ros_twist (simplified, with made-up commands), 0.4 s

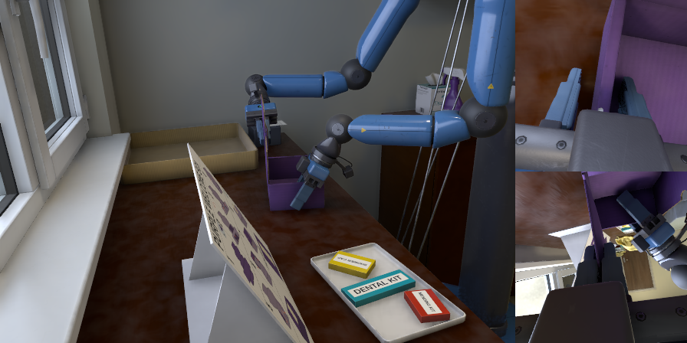R 554 -84 149, -7 81 -58, -100 -6 3, 8. L 486 99 26, 53 -1 -85, -2 -100 0, 44. Base. Camera 596 1161 503, -1 -94 -34, -100 3 -5

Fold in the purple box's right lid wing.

right_twist: {linear: {x: 0.000, y: 0.000, z: 0.000}, angular: {x: 0.00, y: 0.00, z: 0.00}}
right_gripper: {position: 0.000}
left_twist: {linear: {x: -0.005, y: 0.012, z: 0.130}, angular: {x: 0.00, y: 0.07, z: -0.07}}
left_gripper: {position: 0.067}
cmd_vel: {linear: {x: 0.000, y: 0.000}, angular: {z: 0.000}}
